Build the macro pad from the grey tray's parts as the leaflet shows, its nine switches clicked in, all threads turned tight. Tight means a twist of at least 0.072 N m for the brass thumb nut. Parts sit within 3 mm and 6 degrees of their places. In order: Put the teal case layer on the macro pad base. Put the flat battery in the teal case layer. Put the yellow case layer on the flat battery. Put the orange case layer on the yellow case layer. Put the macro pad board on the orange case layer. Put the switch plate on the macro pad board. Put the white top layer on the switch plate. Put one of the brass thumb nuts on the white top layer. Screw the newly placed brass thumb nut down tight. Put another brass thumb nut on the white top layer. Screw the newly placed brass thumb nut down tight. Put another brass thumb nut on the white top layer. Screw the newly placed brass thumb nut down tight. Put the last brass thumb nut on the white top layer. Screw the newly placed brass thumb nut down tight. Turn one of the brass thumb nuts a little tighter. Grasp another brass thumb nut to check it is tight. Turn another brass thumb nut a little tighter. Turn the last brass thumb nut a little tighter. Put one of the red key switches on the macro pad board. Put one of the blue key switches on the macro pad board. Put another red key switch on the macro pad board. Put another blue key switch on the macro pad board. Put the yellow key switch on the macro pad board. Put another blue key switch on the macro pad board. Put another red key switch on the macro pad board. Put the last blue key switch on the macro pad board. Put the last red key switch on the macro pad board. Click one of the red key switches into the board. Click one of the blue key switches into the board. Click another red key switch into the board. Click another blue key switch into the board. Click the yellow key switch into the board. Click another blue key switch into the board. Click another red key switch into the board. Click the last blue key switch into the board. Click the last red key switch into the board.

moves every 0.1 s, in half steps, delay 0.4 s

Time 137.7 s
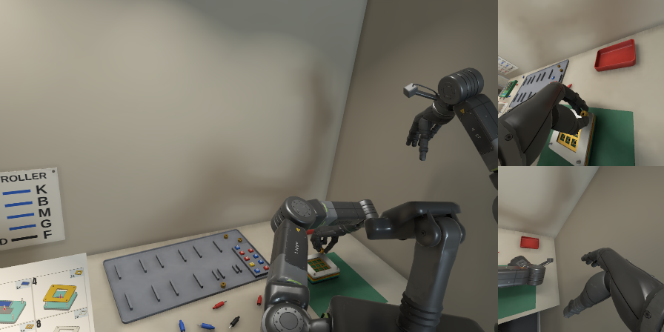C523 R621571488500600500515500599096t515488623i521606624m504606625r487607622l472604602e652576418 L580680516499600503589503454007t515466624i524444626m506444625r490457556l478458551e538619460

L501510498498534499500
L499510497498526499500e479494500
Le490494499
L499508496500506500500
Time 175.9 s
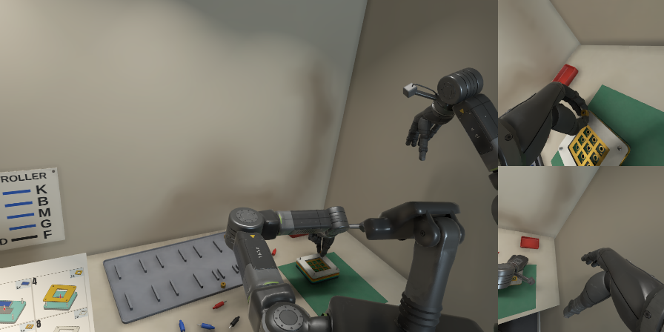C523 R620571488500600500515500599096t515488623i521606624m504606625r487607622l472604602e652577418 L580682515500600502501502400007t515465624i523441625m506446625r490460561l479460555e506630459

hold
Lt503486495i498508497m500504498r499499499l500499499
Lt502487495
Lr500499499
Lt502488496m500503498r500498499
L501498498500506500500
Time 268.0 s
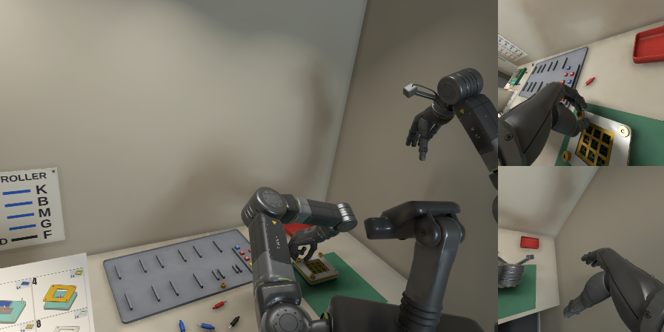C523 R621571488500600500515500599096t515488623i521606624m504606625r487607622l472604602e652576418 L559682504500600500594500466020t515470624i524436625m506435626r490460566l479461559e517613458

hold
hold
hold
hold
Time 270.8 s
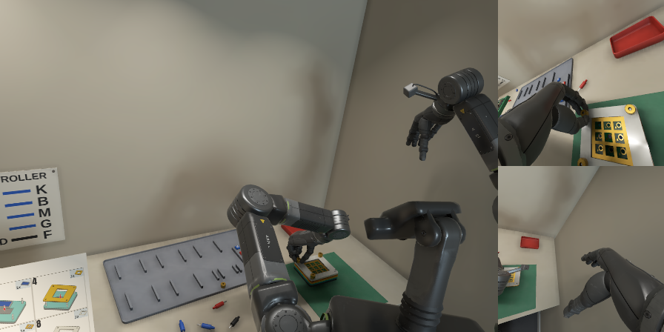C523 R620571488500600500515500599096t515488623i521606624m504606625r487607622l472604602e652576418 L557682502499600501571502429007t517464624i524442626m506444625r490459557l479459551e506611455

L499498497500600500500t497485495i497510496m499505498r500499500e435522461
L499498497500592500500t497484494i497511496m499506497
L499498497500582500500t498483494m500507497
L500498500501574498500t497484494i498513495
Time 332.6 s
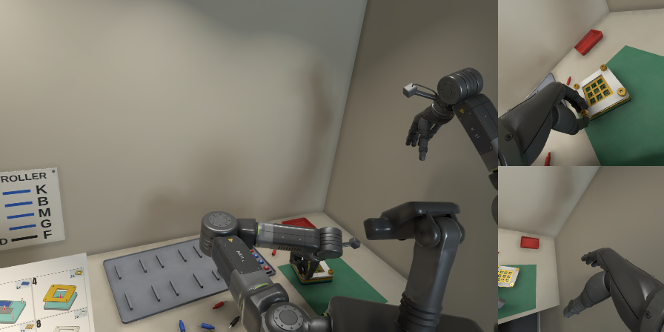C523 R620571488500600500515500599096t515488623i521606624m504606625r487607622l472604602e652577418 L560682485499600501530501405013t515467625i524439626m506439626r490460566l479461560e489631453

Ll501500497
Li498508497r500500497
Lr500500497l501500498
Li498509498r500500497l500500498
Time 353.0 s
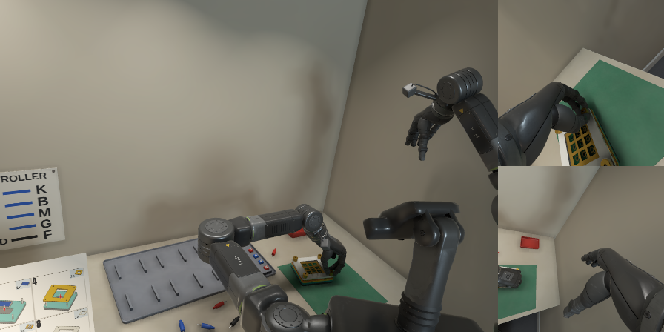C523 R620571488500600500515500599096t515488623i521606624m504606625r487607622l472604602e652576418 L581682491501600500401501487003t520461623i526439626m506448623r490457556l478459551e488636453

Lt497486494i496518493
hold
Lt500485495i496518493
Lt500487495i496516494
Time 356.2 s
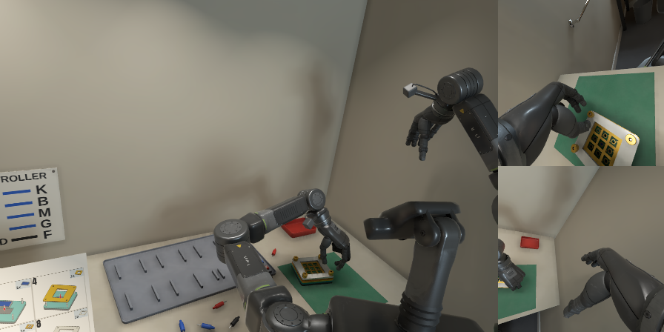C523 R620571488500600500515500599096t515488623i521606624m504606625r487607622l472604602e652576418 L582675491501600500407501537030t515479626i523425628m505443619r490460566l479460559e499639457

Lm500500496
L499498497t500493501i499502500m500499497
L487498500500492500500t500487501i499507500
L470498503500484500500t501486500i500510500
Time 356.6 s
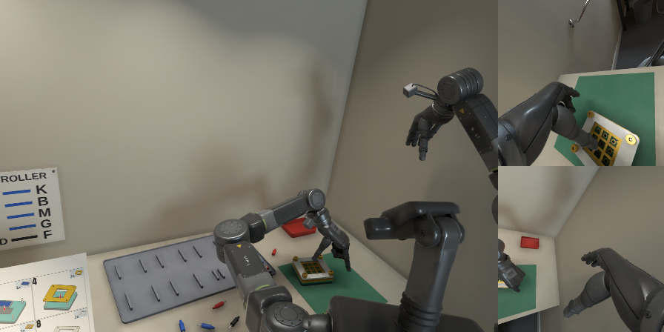C523 R620571488500600500515500599096t515488623i521606624m504606625r487607622l472604602e652576418 L582675491501600500407501537069t515510623i516397625m506457579r490460566l479460559e499639457

L441496507499468497500t500487493
L415496509499456496500t500487485i500509491e411498456
L396498512499446496500t500489484i500511484e397494441
L390498512501442498500t501491489i501510483
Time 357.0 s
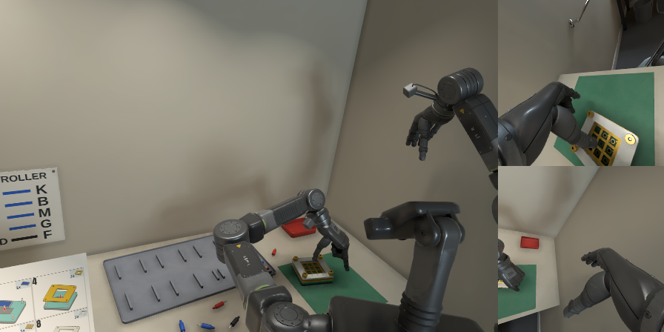C523 R621571488500600500515500599096t515488623i521606624m504606625r487607622l472604602e652576418 L581675491501600500406501535060t515505624i515402626m506456575r490460566l479460559e498639457

L390498512501440498500t501488495i501509490
L391498513501440496500i501510497
L397508514501442496500t501489500i501511500
L409518512501450498500t501493500i501512500
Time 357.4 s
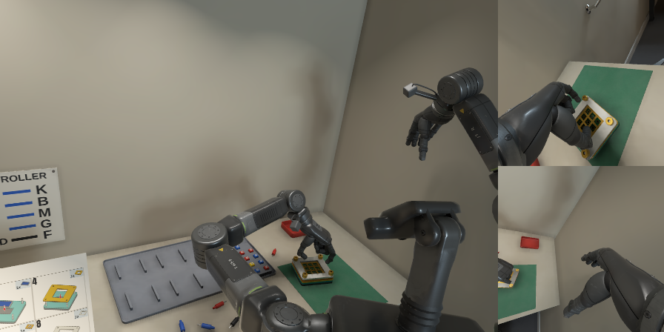C523 R620571488500600500515500599096t515488623i521606624m504606625r487607622l472604602e652576418 L566675493503600500400503508035t515487611i515418618m506456574r490460566l479460559e482639449

L424534508501458498500i501510500
L442544505501468498500t501498500i501505500
L461542503500480500500t500495500i500504500
L477528501502488501500t500503499i501503499e490500484
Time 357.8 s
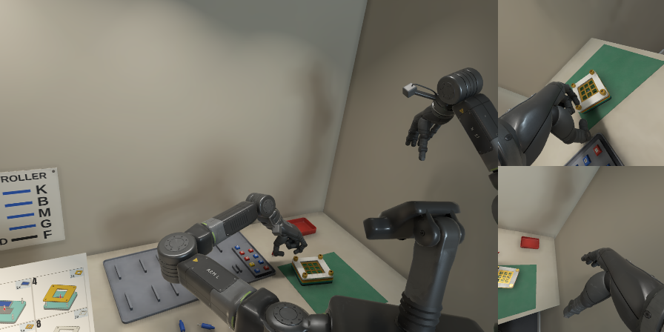C523 R620571488500600500515500599096t515488623i521606624m504606625r487607622l472604602e652576418 L544675496505600502405506468016t516475606i517430608m506456574r490460566l479460559e465639434

L492512500502494501500t500500498i501507497m500500498r500500498l500500498
L498502499t500499500i500501500m499500500r500500501l500501500
Li499498501r500500501
Lt500496501m500500501
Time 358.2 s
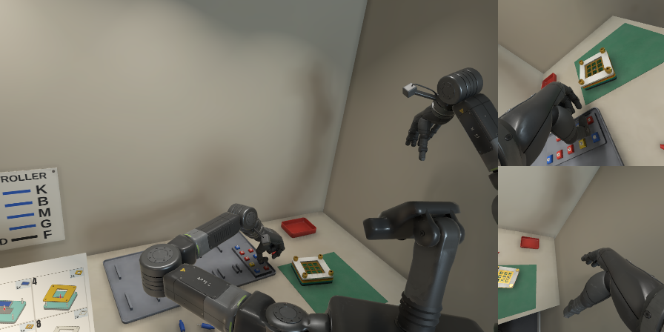C523 R620571488500600500515500599096t515488623i521606624m504606625r487607622l472604602e652576418 L531683497506600503416507447006t518469607i518439608m506456574r490460566l479460559e458641425

Lt500498499i500502499m500500499r500500499l501500500
Lt500498500i500499500m501500500r499500500
Li500499500
L505496497m500500501
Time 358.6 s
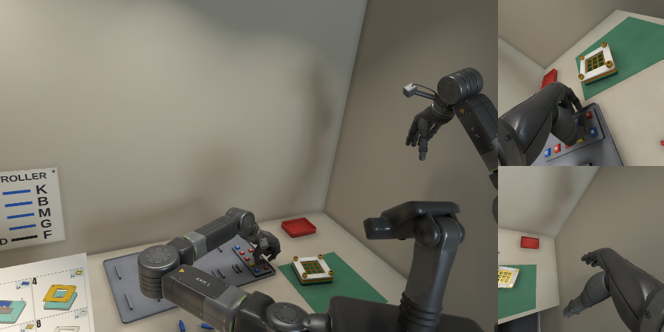C523 R620571488500600500515500599096t515488623i521606624m504606625r487607622l472604602e652576418 L530685498506600504417507445003t517468606i518442608m506457574r490460566l478461559e458640424

hold
Lr501500500
L501498498
hold
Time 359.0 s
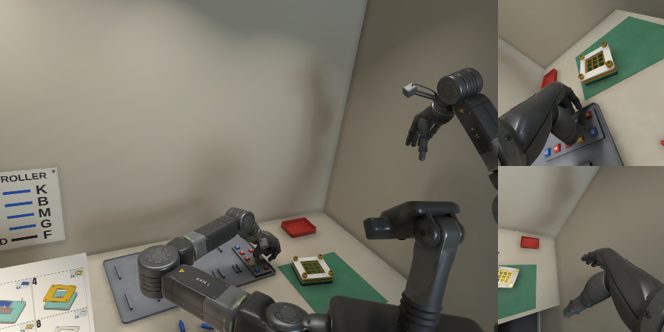C523 R620571488500600500515500599096t515488623i521606624m504606625r487607622l472604602e652576418 L530685498506600504417507445002t517465606i518441608m507457574r490460566l479461559e458640424

hold
Ll500500501
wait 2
L503504499
L503512499500498500500
L504522499
L504522499
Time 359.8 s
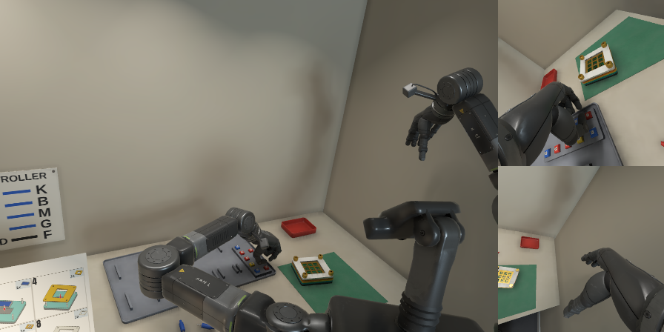C523 R620571488500600500515500599096t515488623i521606624m504606625r487607622l472604602e652576418 L530685498506600504417507445002t517465607i518441608m506457574r491460566l479461560e458640424

L503518499
L501510498
hold
Lt500501500
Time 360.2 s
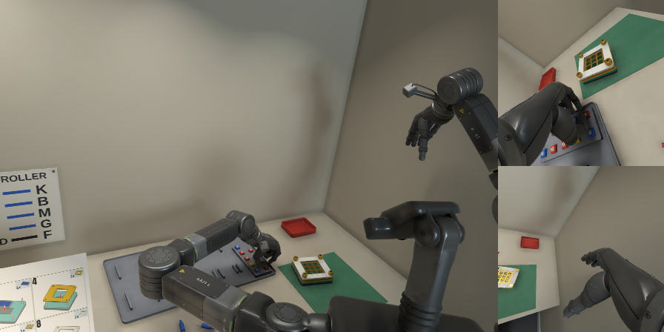C523 R620571488500600500515500599096t515488623i521606624m504606625r487607622l472604602e652576418 L530689498506600504418507444002t517465607i518441608m506457574r491460566l479461560e458641424

L501502498
hold
hold
Lt500496500i500505500
hold
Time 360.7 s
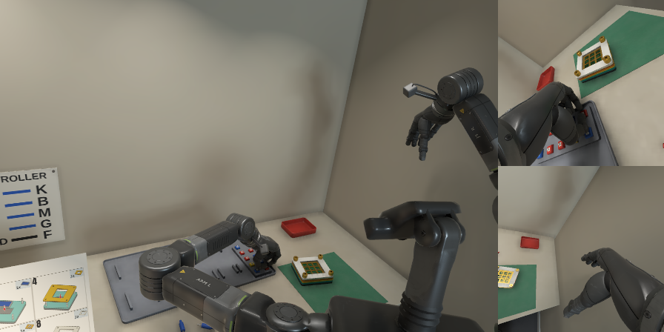C523 R620571488500600500515500599096t515488623i521606624m504606625r487607622l472604602e652576418 L531690498506600504418507444001t517465606i518441608m506457574r491460566l479461560e458642424

L501502498500500500500i500505500
Lt500503501i500503500
Lt500501499i500502498m500500499l500500499
Lt501498498i501504497m500500497r500500497l500500497
Li501503498l501500497
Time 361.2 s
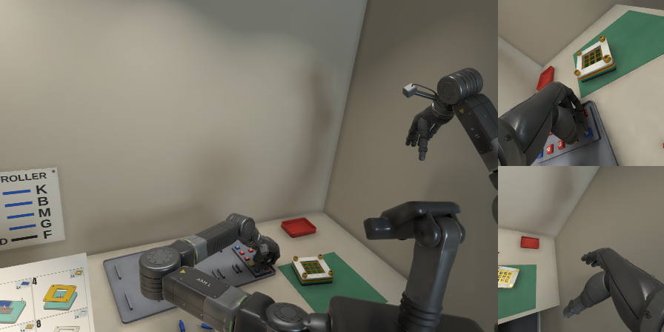C523 R620571488500600500515500599096t515488623i521606624m504606625r487607622l472604602e652576418 L530690498506600504418507444000t517462606i519444608m506457574r491460566l479461560e458642424

Li500503499m500500497r500500497
Lt500498500m500500497r500500497l501499497
Lm500500497
Lm500500497r500500497l500500498
Lt500497499m500500497r499499497l500500498
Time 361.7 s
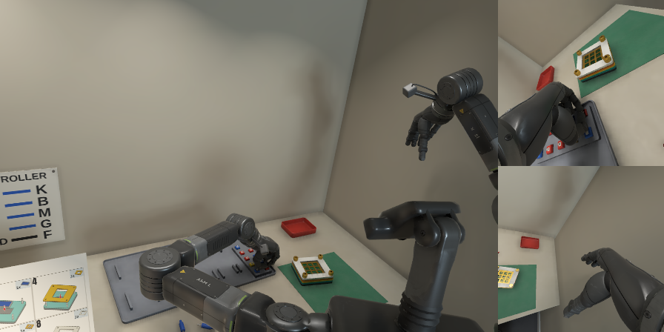C523 R620571488500600500515500599096t515488623i521606624m504606625r487607622l472604602e652576418 L530691498506600504418507444000t518462605i519447606m506457572r491460564l479461558e458642424

Lm500500497l500499498
hold
L503498497m500499498r500499499l500499499
hold
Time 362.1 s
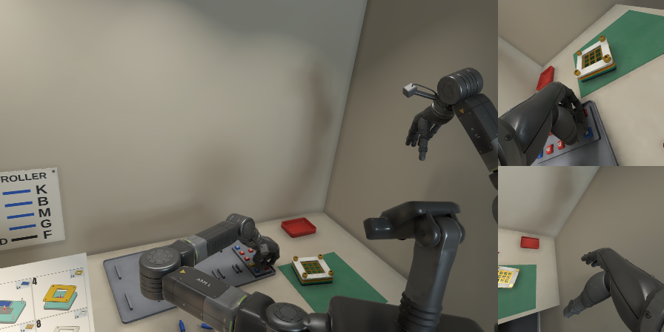C523 R620571488500600500515500599096t515488623i521606624m504606625r487607622l472604602e652576418 L530691498506600504418507444000t518462605i519447606m506457568r491460561l479461555e458642424

hold
L501496498r500499499
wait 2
L503494499
L503492499
L503488499i501503499
L503482497
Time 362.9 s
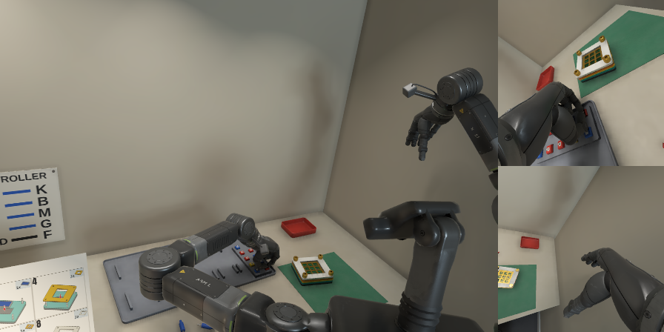C523 R620571488500600500515500599096t515488623i521606624m504606625r487607622l472604602e652576418 L530690498506600504418507444000t517462605i519447607m507455564r490458557l479459552e458642424

L511470499500502500500
L525458501500504500500t501497499
L549448505500510500500
L569448507500514500500e537484551
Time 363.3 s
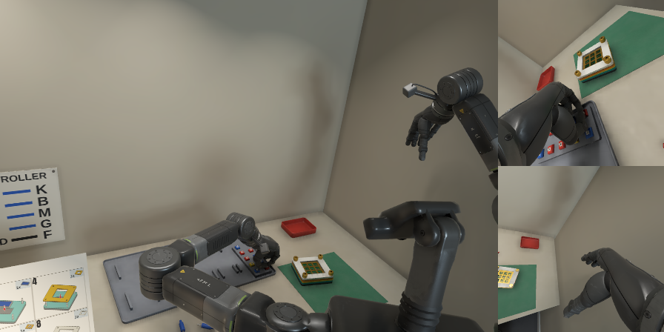C523 R620571488500600500515500599096t515488623i521606624m504606625r487607622l472604602e652576418 L530690498506600504418507444000t517462605i519447607m507455564r490458557l479459552e458642424

L589460511500518500500
L603478513500522500500
L611490513500524500500
L612498511500522500500
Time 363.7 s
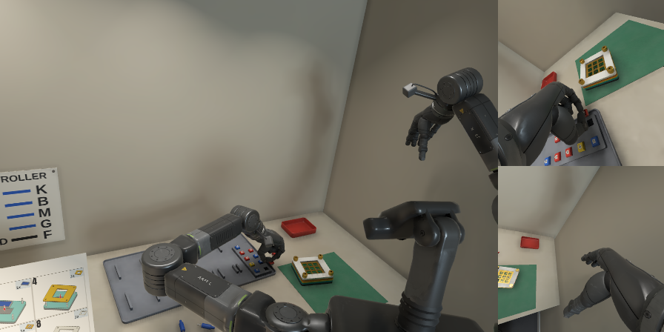C523 R620571488500600500515500599096t515488623i521606624m504606625r487607622l472604602e652576418 L535683499506600504416507446000t518462606i520447607m507455564r490458557l479459552e460640427

L601506510502520501500e574502558
L586512508502516501500e564502545
L559516506502512501500
L533516502501506498500
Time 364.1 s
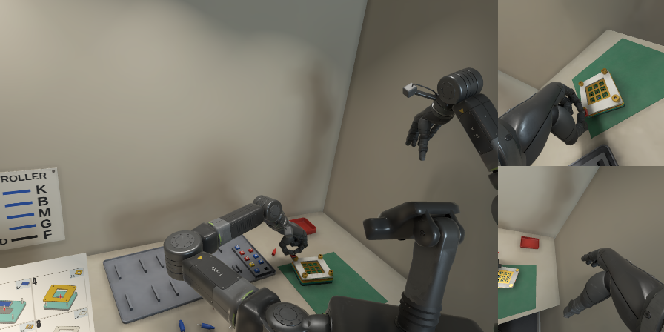C523 R620571488500600500515500599096t515488623i521606624m504606625r487607622l472604602e652577418 L554677502506600503409507459000t518462606i520447607m507455564r490458557l479459552e471639441

L513514500
L503510499
L501506498
hold
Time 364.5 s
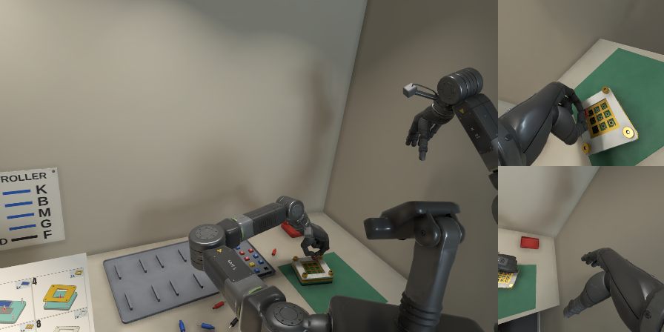C523 R620571488500600500515500599096t515488623i521606624m504606625r487607622l472604602e652576418 L571680504506600502405506470000t518462606i520447607m507455564r490458557l479459552e484640450

hold
hold
L501498498
hold
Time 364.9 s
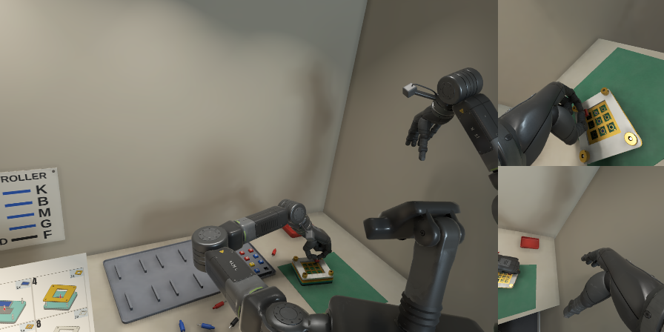C523 R620571488500600500515500599096t515488623i521606624m504606625r487607622l472604602e652576418 L573683504507600502405507471000t518462606i520447607m507455564r490458557l479459552e485641451

hold
L501500498499502502500
hold
L501502498497502501500
L501504498
L500504500497500501500
L500506500
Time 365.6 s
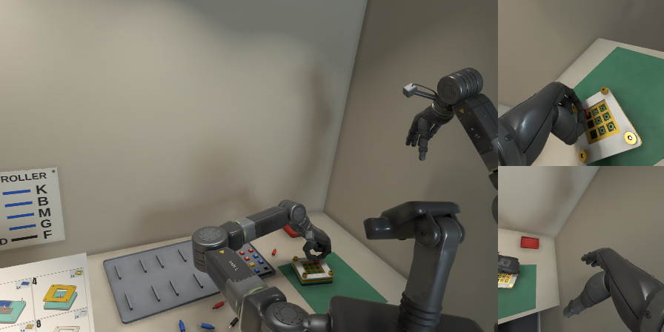C523 R620571488500600500515500599096t515488623i521606624m504606625r487607622l472604602e652576418 L573683504506600502404507471000t518462606i520447607m507455564r490458557l479459552e485641451

L501506498499500502500
L501508496
hold
L501502498
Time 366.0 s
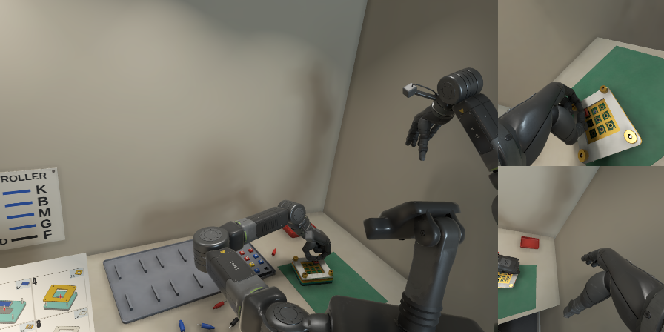C523 R620571488500600500515500599096t515488623i521606624m504606625r487607622l472604602e652576418 L572684504506600500404506472000t518462606i520447607m507455564r490458557l479459552e486642451

L501500498
hold
hold
hold
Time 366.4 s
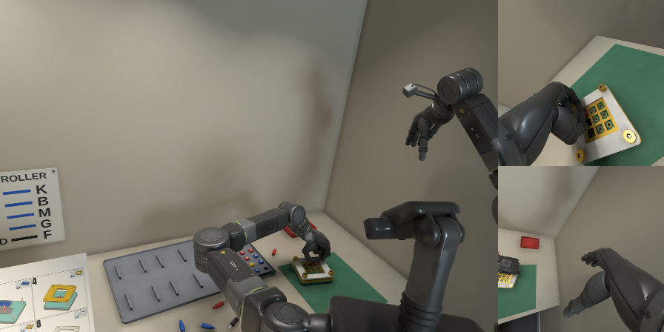C523 R620571488500600500515500599096t515488623i521606624m504606625r487607622l472604602e652576418 L572686504505600500404505472000t518462606i520447607m507455564r490458557l479459552e486643451

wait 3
Lt501498499i500502499
Lt500500499i500501500
Lt500501500i500499500
Lt500502500i500498500
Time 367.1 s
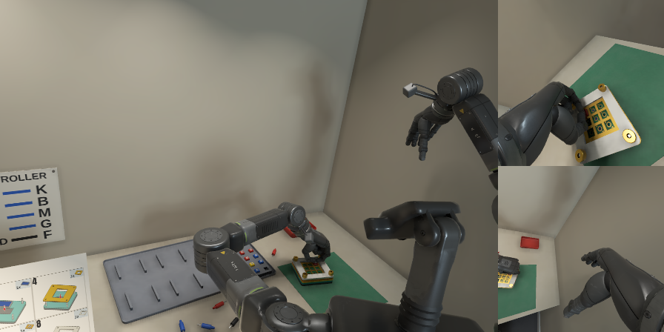C523 R620571488500600500515500599096t515488623i521606624m504606625r487607622l472604602e652576418 L572686504505600500404505472000t518462606i520447607m507455564r490458557l479459552e486643451

Lt500503501i500497500
Li499495500m500501504r500501502l500501502
Lm500500506r500501504l500501503
Li499497500m500501507
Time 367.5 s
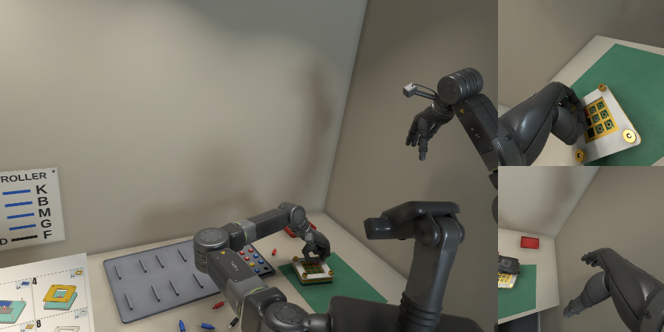C523 R620571488500600500515500599096t515488623i521606624m504606625r487607622l472604602e652576418 L572686504505600500404505472000t518462605i520447607m507455564r490458557l479459552e486643451

Lm500500505
L503496499m500500502r500500502l500500502
L503494499m500500502
L501490498r500500502
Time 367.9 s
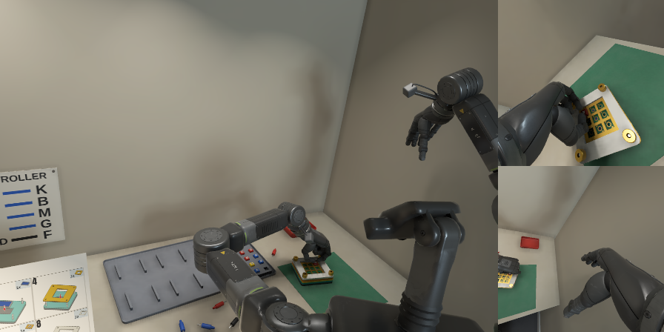C523 R620571488500600500515500599096t515488623i521606624m504606625r487607622l472604602e652576418 L572686504505600500404505472001t518465606i519442607m507456569r490459560l478460555e486643451

L499484497r500500502l500500502
L494478498r500500502
L480472498500496500500r500500502
L458468500500492500500m500500501r500500502l501500501
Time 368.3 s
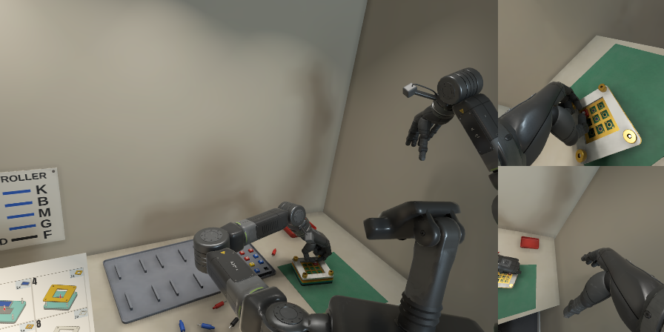C523 R620571488500600500515500599096t515488623i521606624m504606625r487607622l472604602e652576418 L572686504505600500404505472001t518465606i519441607m507457573r490459562l478460557e486643451

L433470500500486500500
L414478501503484499500e442488459
L399486500503480499500l500501501e436490451
L393492500503480499500e435494445
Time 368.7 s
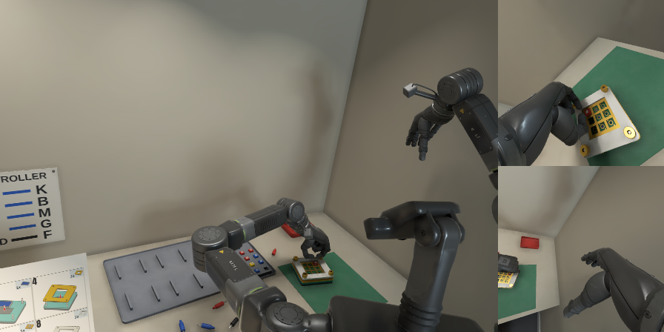C523 R620571488500600500515500599096t515488623i521606624m504606625r487607622l472604602e652576418 L570681504505600500405505470001t518465606i519441607m507457574r490459565l478460558e485641450

L394500499500480500500
L398506500500480500500
L410514499500482500500
L427524500502484501500
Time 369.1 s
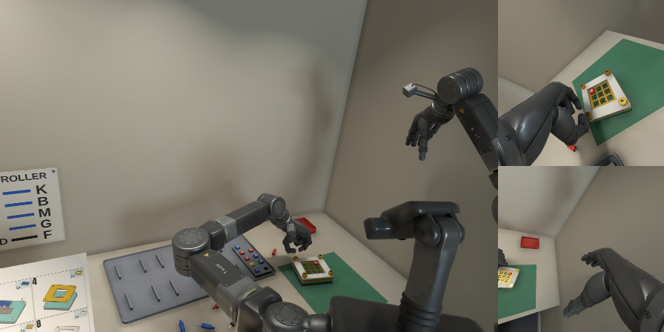C523 R620571488500600500515500599096t515488623i521606624m504606625r487607622l472604602e652576418 L552678505506600502409506459001t518465606i519441607m507457574r490459566l479461560e474639443

L446532500502488501500
L465528500
L484518499
hold
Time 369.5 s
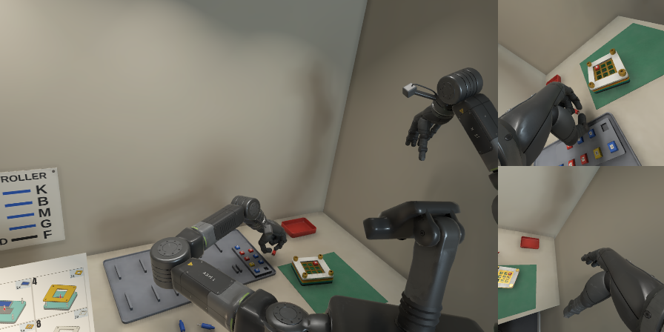C523 R620571488500600500515500599096t515488623i521606624m504606625r487607622l472604602e652576418 L533680505506600503415507448001t518465606i518441607m507457574r490459566l478461560e463640432

hold
L503498499500498500500
hold
hold
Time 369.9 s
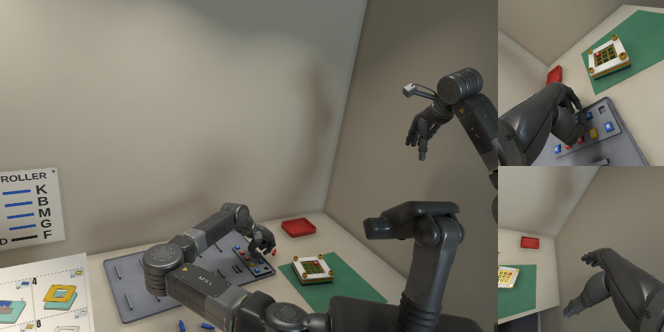C523 R620571488500600500515500599096t515488623i521606624m504606625r487607622l472604602e652576418 L526685505506600504417507444001t518465606i518441607m507457574r490459566l478461560e460641427

hold
L501496496
hold
hold
